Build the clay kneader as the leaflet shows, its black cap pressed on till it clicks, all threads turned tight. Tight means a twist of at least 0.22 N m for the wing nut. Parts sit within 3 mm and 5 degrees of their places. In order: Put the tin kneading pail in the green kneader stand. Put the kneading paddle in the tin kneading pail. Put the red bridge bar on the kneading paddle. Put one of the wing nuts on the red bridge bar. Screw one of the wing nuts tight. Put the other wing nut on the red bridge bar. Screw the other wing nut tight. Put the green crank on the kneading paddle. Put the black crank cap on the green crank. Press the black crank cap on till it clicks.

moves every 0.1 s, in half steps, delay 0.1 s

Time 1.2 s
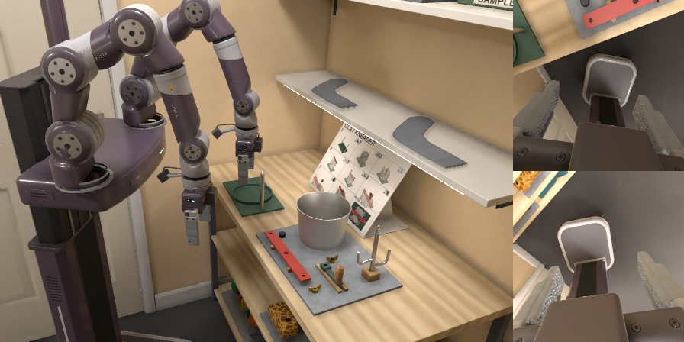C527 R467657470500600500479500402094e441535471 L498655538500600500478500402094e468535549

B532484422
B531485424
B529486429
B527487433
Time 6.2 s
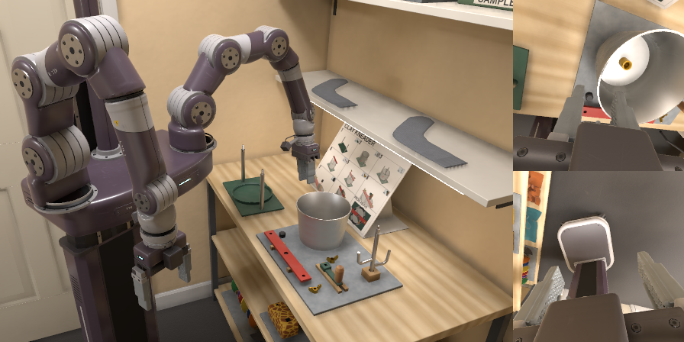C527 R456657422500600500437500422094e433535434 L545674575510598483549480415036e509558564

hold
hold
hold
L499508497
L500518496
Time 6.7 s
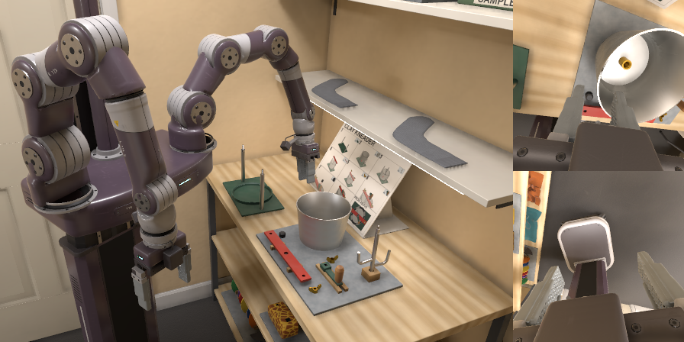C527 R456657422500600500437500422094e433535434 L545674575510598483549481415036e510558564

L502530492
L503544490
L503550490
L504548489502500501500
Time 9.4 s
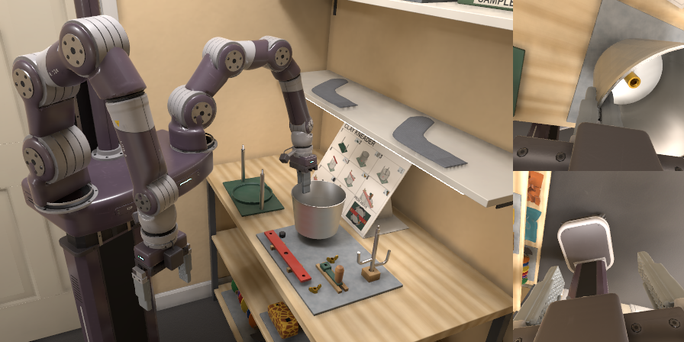C527 R456657422500600500437500422094e433535434 L541680577510598485553482417008e508560567

L446418547500488500500
L447418546500486500500
L449420545500486500500
L449422545500486500500
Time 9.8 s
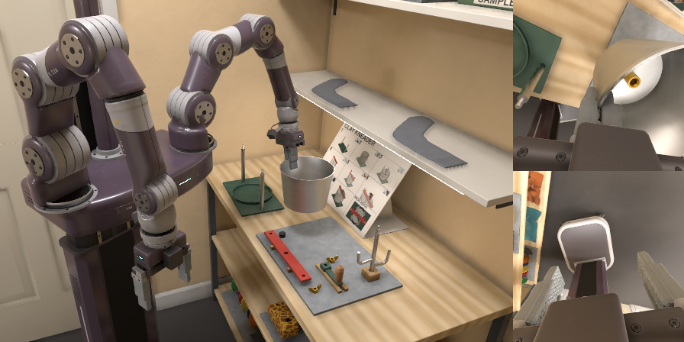C527 R456657422500600500437500422094e433535434 L530663587511598486561482422008e495546568

L450426543500488500500
L458434538498490499500
L466444531498490499500
L468460528500492500500
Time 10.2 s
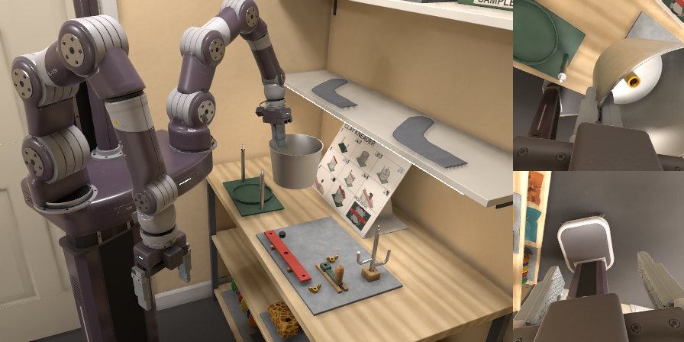C527 R456657422500600500437500422094e433535434 L520648596512598487567482428008e486538567

L465478529500492500500
L454490541498488499500
L439496555498484499500
L429496565500482500500
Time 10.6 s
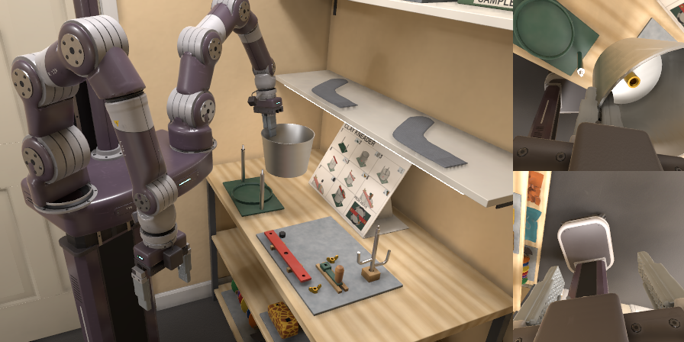C527 R456657422500600500437500422094e433535434 L512644605513598488573482434008e480537571

L422496569500482500500
L423498567501482498500
L427498564501482498500
L434498559500482500500
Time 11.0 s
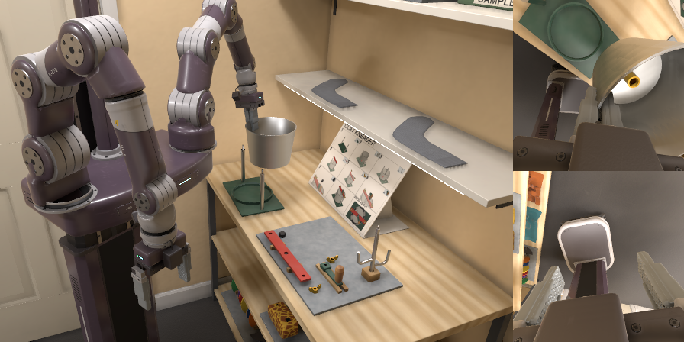C527 R456657422500600500437500422094e433535434 L495644620514598490581483444008e471540579

L444504551500486500500
L455508539499488497500
L468510528499492497500
L478522519501494498500
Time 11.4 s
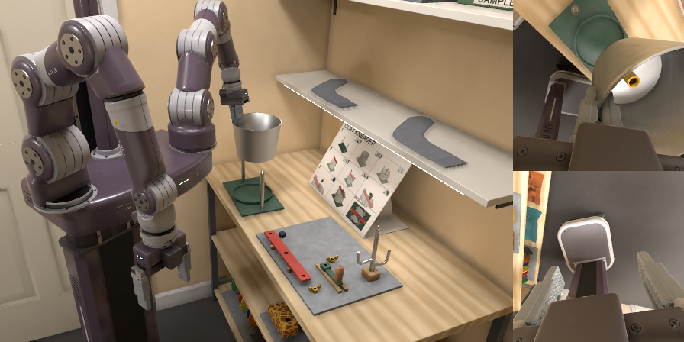C527 R456657422500600500437500422094e433535434 L484646631516598491587482453008e466545585

L487542511
L493560505
L493574505498498499500
L493574505
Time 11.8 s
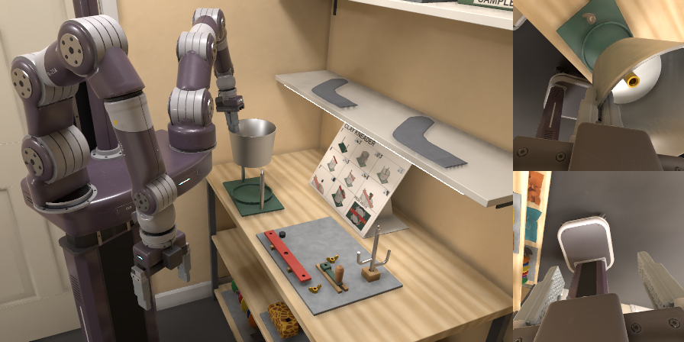C527 R456657422500600500437500422094e433535434 L481658634516598492588482455008e465554591

L495562502
L497542498
L497524496
L498510495
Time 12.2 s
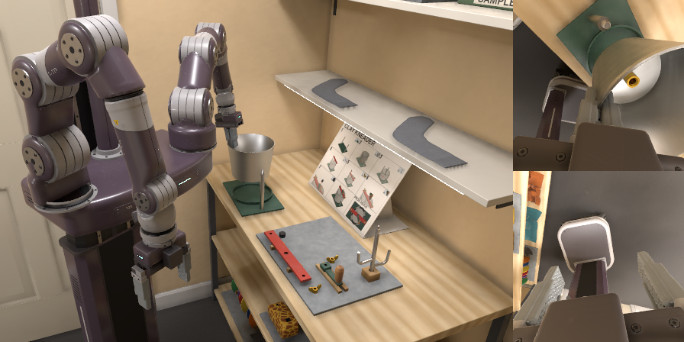C527 R456657422500600500437500422094e433535434 L480671635515598492588483456008e465562595

hold
L501496498
L501496498499498497500
hold
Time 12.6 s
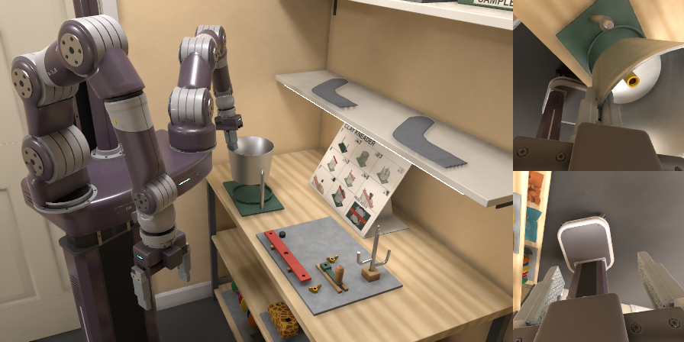C527 R456657422500600500437500422094e433535434 L480672635516598492588482456008e465562595

hold
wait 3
L502496497
hold
hold
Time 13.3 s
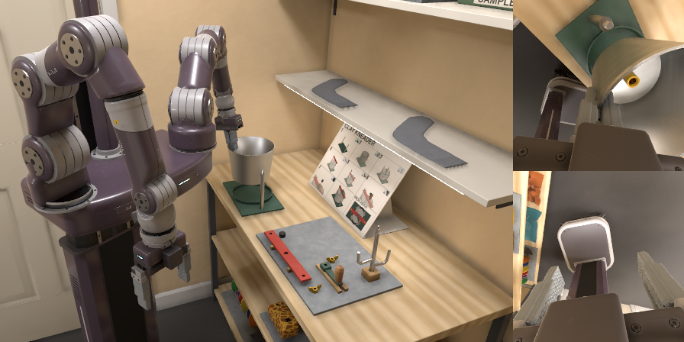C527 R456657422500600500437500422094e433535434 L480672635516598492588482456008e465562595

L499494497
L499496497
L499506497
L501520498497500496500
L504540500
L506552501
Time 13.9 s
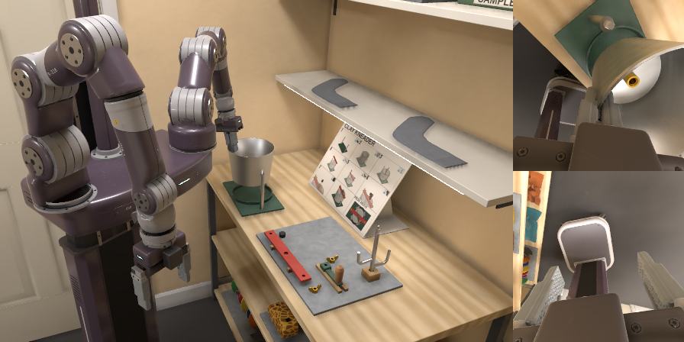C527 R456657422500600500437500422094e433535434 L480676635517598491588481457008e465567597

L505552498498502499500
L503546499
L501538498
L499528497
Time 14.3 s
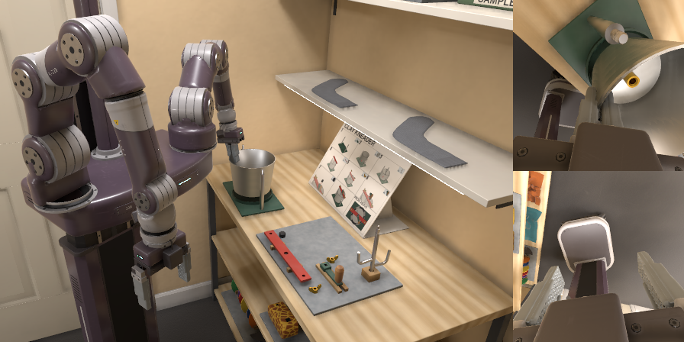C527 R456657422500600500437500422094e433535434 L482688636516598490588481456008e466577600

L499518497
L499512497
L499504497
hold
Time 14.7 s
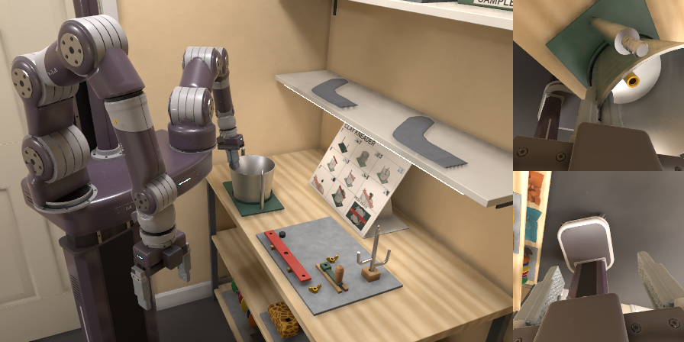C527 R456657422500600500437500422094e433535434 L481693636516598490588481456008e466580601

hold
L502498497500500500526
hold
hold
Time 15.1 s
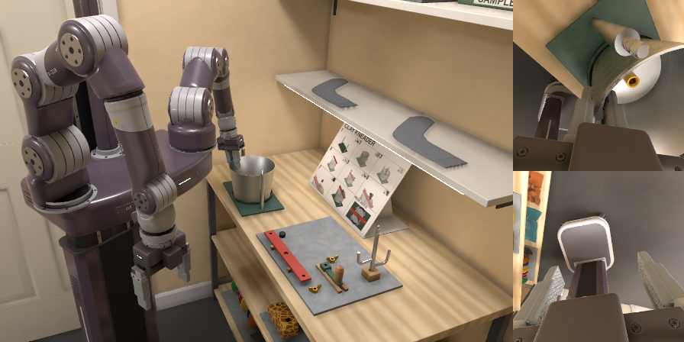C527 R456657422500600500437500422094e433535434 L482693635516598491588482456034e467580601

hold
hold
hold
L499484497
L499468497
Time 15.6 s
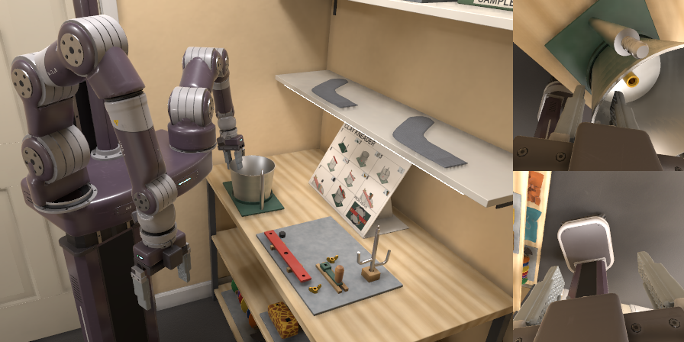C527 R456657422500600500437500422094e433535434 L482692635516598490588481456034e466579600

L499452497
L502444492500498500500
L515450478499496502500
L532462460499494502500
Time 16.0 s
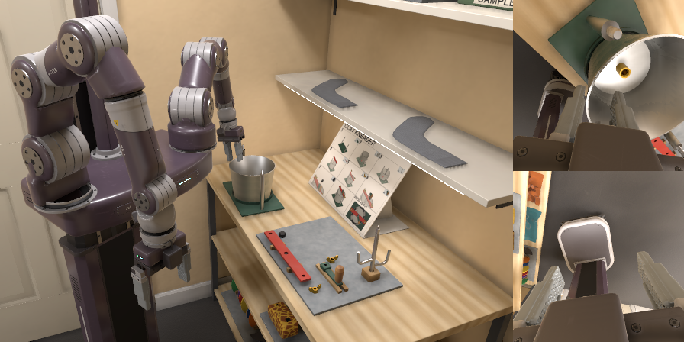C527 R456657422500600500437500422094e433535434 L483681634516598491589482458034e467569597

L550468441498490503500
L560466426498486503500
L565464417498486503500
L565464417498486503500
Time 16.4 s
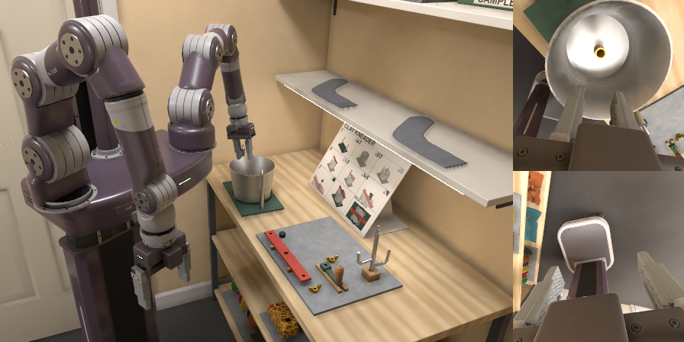C527 R456657422500600500437500422094e433535434 L495674619514599492593484466034e476558589

L565470417498484503500
L566478416498484503500
L569486415499486502500
L569492415499486502500
